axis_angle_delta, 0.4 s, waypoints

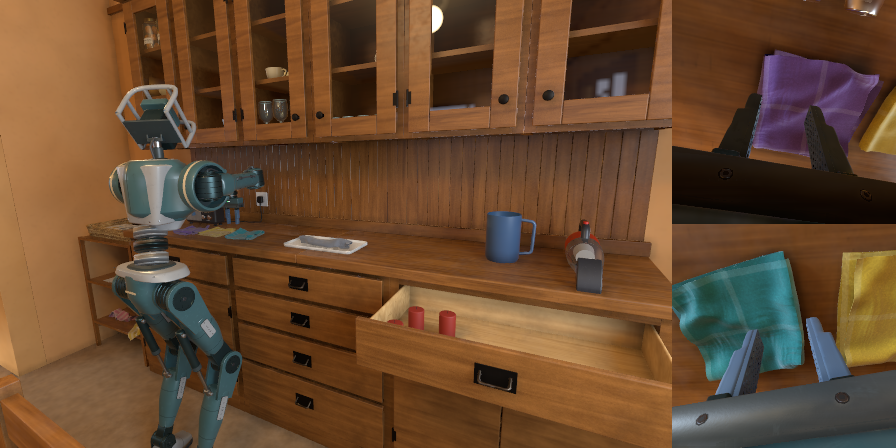R 475 113 262, 0 0 -100, -17 99 0, 41. L 502 469 278, 1 -1 -100, 0 -100 1, 41. Base. Camera -834 -1260 599, 85 50 -20, 50 -86 -3

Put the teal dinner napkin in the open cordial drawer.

right position: 0.2 0.1 -0.3; rotation: -0.01 0.02 -1.00 0.5; gripper: 3.8
left position: -0.5 0.2 -0.5; rotation: 0.98 0.18 0.09 0.1
base: 0.0 0.0 0.0
